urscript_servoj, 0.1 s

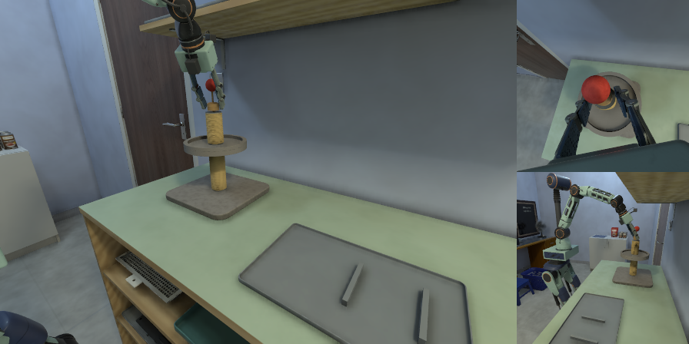R joints -5 21 -21 88 36 50 -56, 657 -36 1180, 49 22 -84, 41 -91 0, 52. Torso joints 394. Base. Camera 96 -641 1232, 75 56 -35, 59 -80 -1
servoj([-0.0848, 0.3729, -0.3725, 1.5417, 0.6322, 0.8697, -0.9779])
rq_move(160)
set_torso([0.394])
set_base([0.000, 0.000, 0.0000])

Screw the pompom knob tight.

servoj([0.1238, 0.5019, -0.2481, 1.3460, 0.7384, 1.1573, -1.4111])
rq_move(171)
